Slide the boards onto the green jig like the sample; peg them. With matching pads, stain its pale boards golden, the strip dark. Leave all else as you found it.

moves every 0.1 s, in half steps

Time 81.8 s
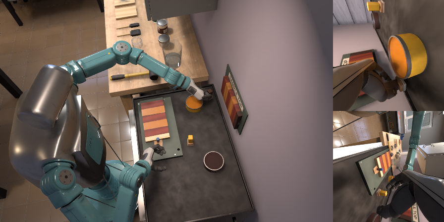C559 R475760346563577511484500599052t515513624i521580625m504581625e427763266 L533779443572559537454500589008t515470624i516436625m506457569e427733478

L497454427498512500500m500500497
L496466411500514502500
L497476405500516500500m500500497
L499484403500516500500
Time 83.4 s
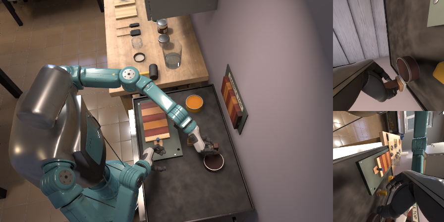C559 R475760346563577511484500599052t515513624i521580625m504581625e427763266 L532769361580559502497500600009t515470624i516437625m506456563e440731431

L499508447500508498500e492526443
L499510470500506498500
L502504487
L501502496
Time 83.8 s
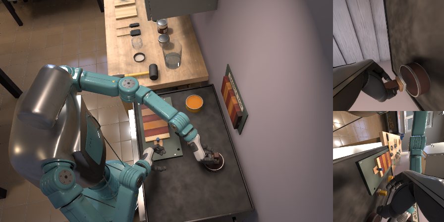C559 R475759346563577511484499599052t515513624i521580625m504581625e427763266 L531771353581559498502500600009t515470624i516437625m506456563e439735422

hold
hold
L496510503
L492522503
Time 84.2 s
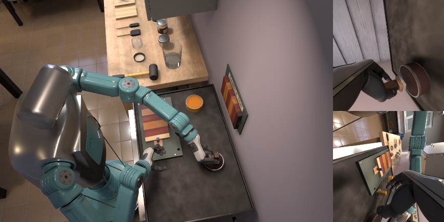C559 R475759346563577511484499599052t515513624i521580625m504581625e427763266 L531772353581559498502500600009t515470624i516437625m506456563e439735422

L492528503
L496524503
L498516500
L498504500
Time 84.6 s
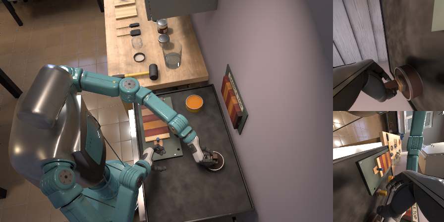C559 R475759346563577511484499599052t515513624i521580625m504581625e427763266 L530776353581558498502501600009t515470624i516437625m506456563e439738423

L500494500
L500480500
L500462500
L498454502
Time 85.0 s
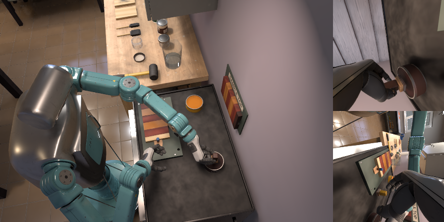C559 R475760346563577511484499599052t515513624i521580625m504581625e427763266 L530772353581559498502500600009t515470624i516437625m506456563e439735424

L490460510500506500500
L479472518500516500500
L468480528500524500500
L460486536500528500500
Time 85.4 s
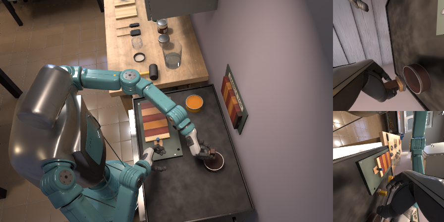C559 R475759346563577511484499599052t515513624i521580625m504581625e427763266 L526765356580559490512500599009t515470624i516437625m506456563e440733434

L454490539500532502500
L452494539500534502500e492516567
L454496539500534500500
L454498539500534500500t503482494m500499500
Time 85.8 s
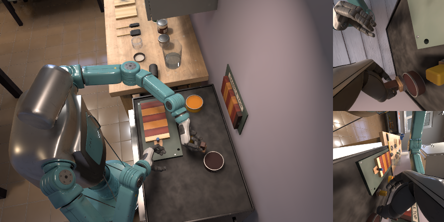C559 R475760346563577511484499599052t515513624i521580625m504581625e427763266 L516763364576559472535500594009t515470624i516437625m506456563e439737448

L454498539500534500500
L454500539500534500500
L456500538498534500500
L456502538500534502500
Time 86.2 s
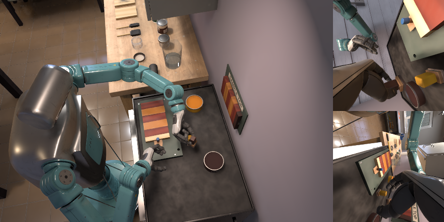C559 R475759346563577511484499599052t515513624i521580625m504581625e427763266 L506763372567558454557500582009t516470624i516437625m506455562e436742457

L456502538500534502500
L456502536500534500500
L456502538500532500500e492502522
L456502538500532502500e493498519
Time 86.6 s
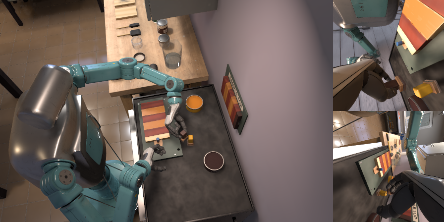C559 R475759346563577511484499599052t515513624i521580625m504581625e427763266 L496763379554558439575500566009t516470624i516437625m506455562e433744463

L458502538500534502500
L458506536500534500500
L458510536500532500500
L457512534500530502500
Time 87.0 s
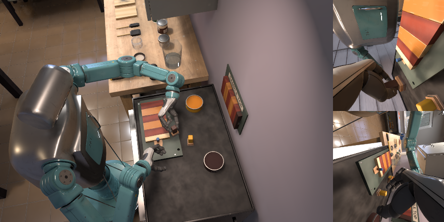C559 R475760346563577511484499599052t515513624i521580625m504581625e427763266 L487764386540558429587500549009t516470624i516437625m506455562e432745466

L465514529500526502500
L473520521500522500500
L486532513
L495540505502504500500
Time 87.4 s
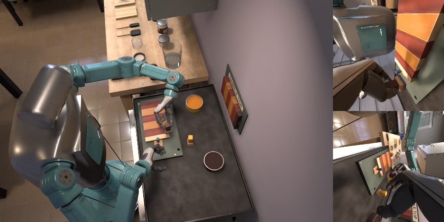C559 R475759346563577511484499599052t515513624i521580625m504581625e427763266 L480769392526558423595500532009t516470624i516437625m506455562e430747467

L500538500e498510498
L498530498e498508498
L487516498e493508507
L473506497e487510519
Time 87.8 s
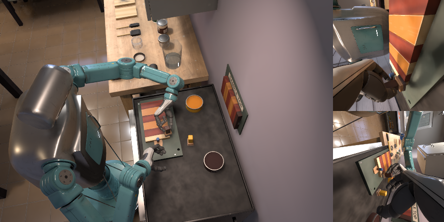C559 R475759346563577511484499599052t515513624i521580625m504581625e427763266 L479775392526559423595500532009t515470624i516437625m506455562e429749467

L454506492e479514530
L439506491e472518538
L433504490e470516538
L431504488500502502500e472516534
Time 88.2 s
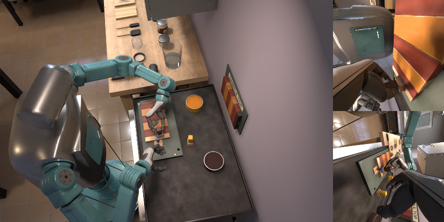C559 R475760346563577511484499599052t515513624i521580625m504581625e427763266 L469775390526559423595499532009t515470624i516437625m506455562e424752474

L431504488e471514532
L435504489e473512529
L446504492e478508522
L462504493e484506513
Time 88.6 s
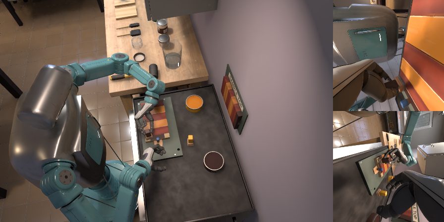C559 R475759346563577511484499599052t515513624i521580625m504581625e427763266 L455775388526559423595500532009t515470624i516437625m506455562e419754480

L491504497e496502503
L519504503e507500493
L544504506e517496483
L561504509e524492473
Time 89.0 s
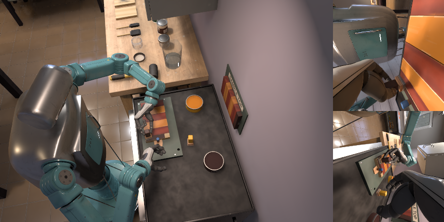C559 R475759346563577511484499599052t515513624i521580625m504581625e427763266 L457775388525559423595500531009t515469624i516436625m506455563e420754479

L567504510e527490469
L569504510e528490466
L569504510e530488462
L567504510e530484462
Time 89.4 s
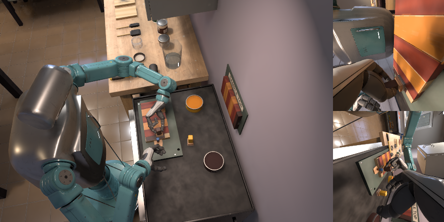C559 R475759346563577511484500599052t515513624i521580625m504581625e427763266 L471775390525559423595501531009t515469624i516436625m506455563e426751472

L555504510
L540504507
L523504504
hold
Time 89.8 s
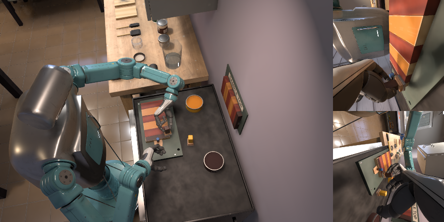C559 R475759346563577511484500599052t515513624i521580625m504581625e427763266 L479775392525559423595501531009t515469624i516436625m506455563e430749466

hold
hold
L502492500
L502482500
L502476502500498500500
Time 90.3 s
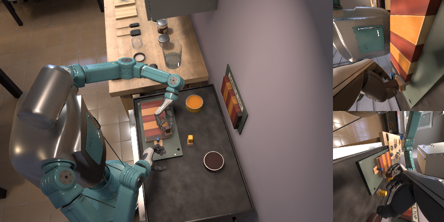C559 R475760346563577511484499599052t515513624i521580625m504581625e427763266 L479773392525559423595500531009t515469624i516436625m506455563e430748466

L505478505500494500500
L513484514500486500500
L520490521500480500500
L525492528500472500500
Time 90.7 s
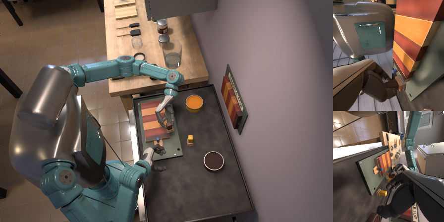C559 R475759346563577511484499599052t515513624i521580625m504581625e427763266 L482770394532559426592500540009t515469624i516436625m506455563e429747469

L530492533500468500500
L533494537498466498500e478496536
L535496536498466498500
L535496534500464500500
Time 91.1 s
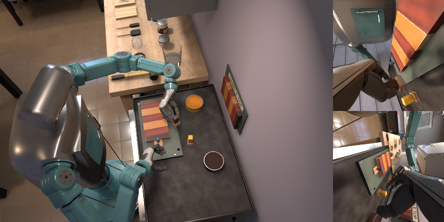C559 R475759346563577511484499599052t515513624i521580625m504581625e427763266 L490768402549558436579500561009t515469624i516436625m506455563e425747476

L533498535500464500500
L535496534500466500500
L535496534500466500500
L535496534500466500500
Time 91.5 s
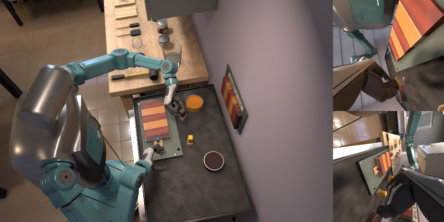C559 R475759346563577511484499599052t515513624i521580625m504581625e427763266 L497768409562559449563500577009t515469624i516436625m506455563e421747481

L535498534500464500500
L534498532500464500500e487488519
L534498532500466500500
L535496534500466500500
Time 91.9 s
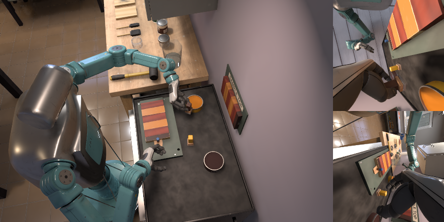C559 R475759346563577511484499599052t515513624i521580625m504581625e427763266 L506767418575559469538500592009t515469624i516436625m506455563e418745485

L535498534500466500500
L537498534500464500500
L537498534502464500500
L536498532502466500500
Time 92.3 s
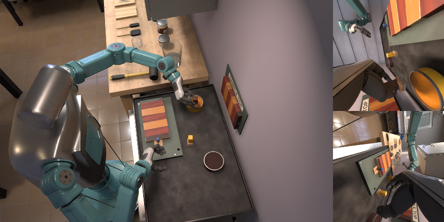C559 R475760346563577511484499599052t515513624i521580625m504581625e427763266 L514767426580559490513500599009t515469624i516436625m506455563e418742487

L536498532500466500500
L536498532500464500500e506476501
L536502532500464500500e509478496
L539504534500466498500e511486492
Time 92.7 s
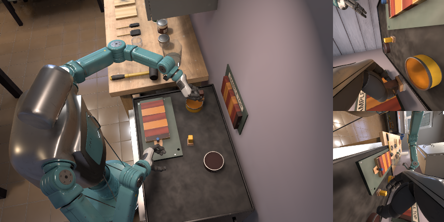C559 R475759346563577511484500599052t515513624i521580625m504581625e427763266 L522767434580559511487500599009t515469624i516436625m506455563e419738486

L538510532500466498500
L536518532500466500500t501483495
L536524532500466500500
L532540529500470500500
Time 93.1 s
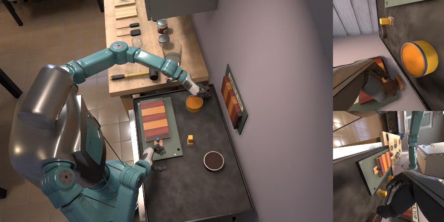C559 R475759346563577511484500599052t515513624i521580625m504581625e427763266 L530770442575559530463500593009t515470624i516436625m506455563e422739483

L524552520500478500500
L514546512500486500500
L505534505
L500518502
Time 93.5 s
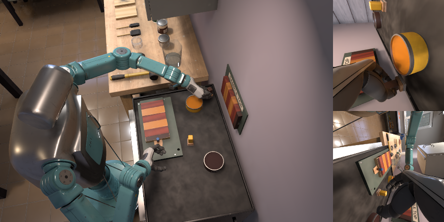C559 R475759346563577511484499599052t515513624i521580625m504581625e427763266 L533779445571559538453500588009t515470624i516436625m506455563e424744479

hold
L500500500
hold
L500502500
L500508500
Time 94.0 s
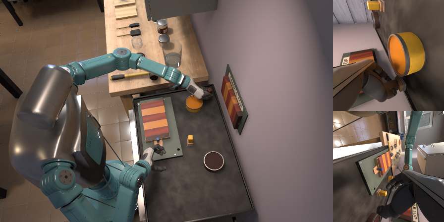C559 R475759346563577511484499599052t515513624i521580625m504581625e427763266 L533780446571559538453500588009t515470624i516436625m506455563e424745479

L500514500t502487496i502513496
L502516500t500496499i500505499
L502516500t500501500i500499500
L500510498t500501500i500499500
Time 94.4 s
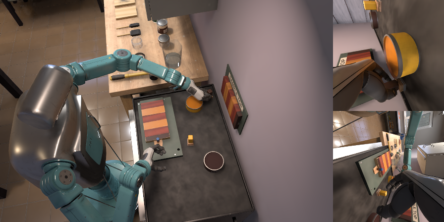C559 R475760346563577511484499599052t515513624i521580625m504581625e427763266 L533784445571559538453500588012t515471624i516435625m506455563e424746478

L500504500t500501500i500498500
Lt500502500i500498500
L500500500t500507500i500494500m500501502
L500490500t500507500i500494500m500501505
L496478499t500503500i499498500m500500506
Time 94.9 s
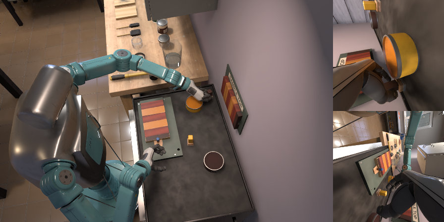C559 R475760346563577511484499599052t515513624i521580625m504581625e427763266 L533783445571559538453500588020t515477624i516429625m506456565e424746478

L487462498t500506500i499495500m500500506
L475450496t501509500i500491500m500500506
L464446494m500501504
L460450493t500505500m500501503
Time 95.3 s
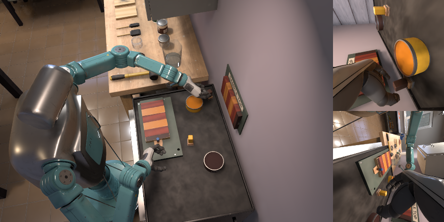C559 R475759346563577511484499599052t515513624i521580625m504581625e427763266 L529774445571559538453500588032t515485624i515421625m506456572e421743482

L469464495
L479480498m500500501
L491492497
L498498498
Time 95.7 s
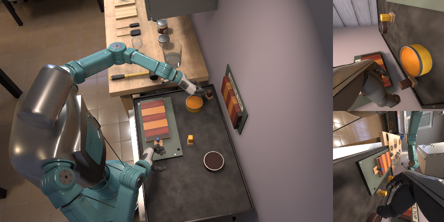C559 R475760346563577511484499599052t515513624i521580625m504581625e427763266 L524768444571559538453500588034t515487624i515420625m506456574e419741486

hold
hold
hold
hold
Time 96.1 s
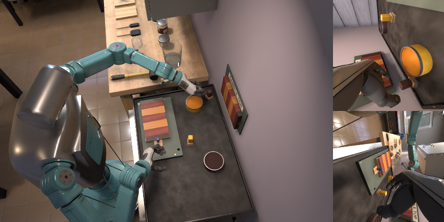C559 R475759346563577511484499599052t515513624i521580625m504581625e427763266 L524768444571559538453500588034t515487624i515420625m506456574e419741486

hold
hold
hold
hold
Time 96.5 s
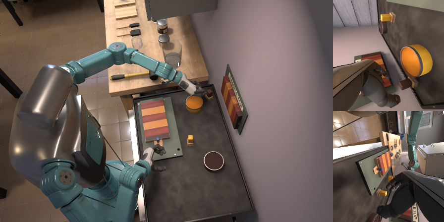C559 R475759346563577511484499599052t515513624i521580625m504581625e427763266 L524768444571559538453500588034t515487624i515420625m506456574e419741486

done
